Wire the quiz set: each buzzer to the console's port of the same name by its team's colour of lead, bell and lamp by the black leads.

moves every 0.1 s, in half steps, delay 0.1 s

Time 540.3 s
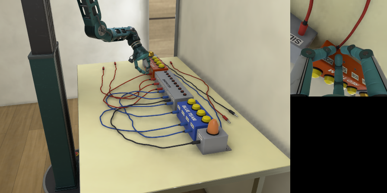C527 R498644624529596507458505591016t500482651i515508651m487507650e435574585

R438456514499472506500t500497501i504502501
R420456529498464508500m496502502
R407462543495458509500
R404470552494454510500
R402480558494452510500
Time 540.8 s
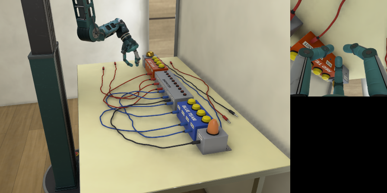C527 R480634631520597511435505576025t500479652i518510652m482510652e429576578

R402488563494454510500
R402494567492454509500
R404498568492452509500
R404502571492452509500
R404508571490450508500
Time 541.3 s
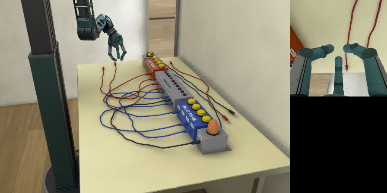C527 R454632647508599510409503541025t500479652i518510652m482511652e427575582

R407516570490450506500
R412524566490450506500
R428532555491456504500
R445538542492462505500
R466540526493472503500
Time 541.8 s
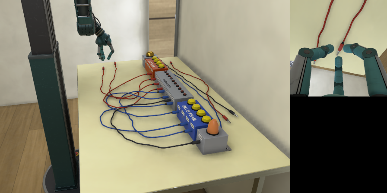C527 R431639665501600502400501496025t500479652i518510652m482511652e422572598

R483538513496480502500
R493524503499488502500
hold
R500500500
hold
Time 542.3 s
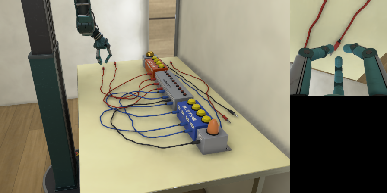C527 R428644666499600500401499486025t500479652i518510652m482511652e421571601

R500504500
R497524501501502498500
R493546500
R493548500501502498500
R497538501
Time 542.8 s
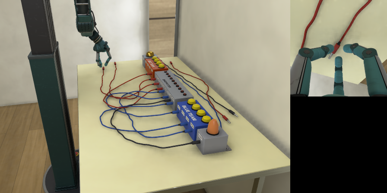C527 R427652666500600500401500487025t500479652i518510652m482511652e420570604

R500526500
R501516498
R500506500
R500502500
hold
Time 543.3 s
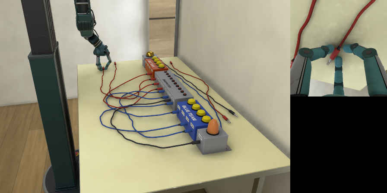C527 R427656666501600500401501488025t500479652i518510652m482511652e419569606

hold
Rt500504500i496498500m504498500
hold
Rt500504500i496498500m504498500
Rt500504500i496498500m504497500
Rt500499500i496498500m501500500
Rt500499500i496498500
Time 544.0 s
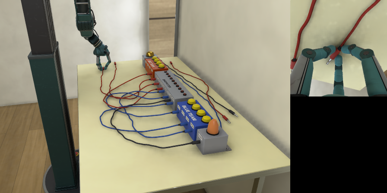C527 R427655666501600500401501488016t500483653i513508653m485509653e420569606

Ri496497500
Ri495497500
Rt500505498i494496497m507496497
Rt500517492i480489486m521488487
Rt500527484i469482473m532481475
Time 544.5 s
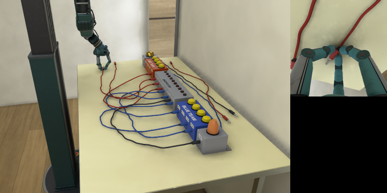C527 R427655666500600500401501488012t500482652i509505653m488507652e420569605

Rt500530481i467481469m532482472
Ri470483472m529483475
hold
hold
Rm528484474
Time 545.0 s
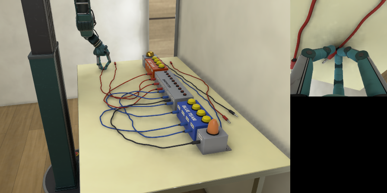C527 R427656666500600500401501488004t500483652i505503650m493504649e420569605

hold
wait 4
R503484499500502500500
R504466498500506500500
R510446494500514500500
R520434486500522500500
